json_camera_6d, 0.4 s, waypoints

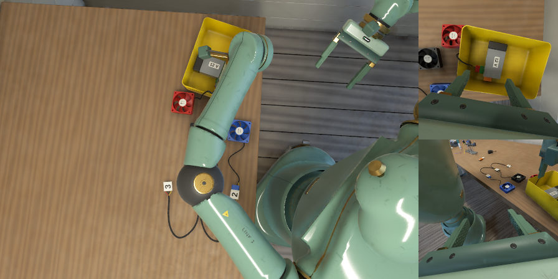R 317 -166 925, -50 72 48, -83 -56 -3, 85. L 44 -182 968, -20 -1 98, 37 -93 7, 78. Camera 1041, -1 -8 -100
{"right": {"position": [0.317, -0.166, 0.925], "rotation": [-0.249, 0.408, -0.878, -0.827, -0.561, -0.026], "gripper": 0.085}, "left": {"position": [0.044, -0.182, 0.968], "rotation": [-0.907, -0.376, -0.191, 0.369, -0.927, 0.071], "gripper": 0.078}}

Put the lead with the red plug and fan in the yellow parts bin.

{"right": {"position": [0.317, -0.166, 0.925], "rotation": [-0.250, 0.409, -0.878, -0.827, -0.561, -0.026], "gripper": 0.085}, "left": {"position": [0.019, -0.168, 0.956], "rotation": [-0.790, -0.605, -0.099, 0.604, -0.796, 0.045], "gripper": 0.078}}
